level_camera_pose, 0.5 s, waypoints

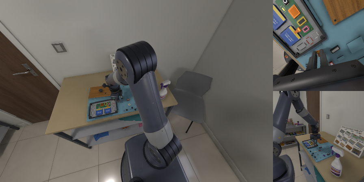R -147 623 418, 0 100 0, 7 0 100, 11. Base. Camera 675, 0 77 63, 100 0 0
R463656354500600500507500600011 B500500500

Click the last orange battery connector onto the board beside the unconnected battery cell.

R444656348500600500567500574000
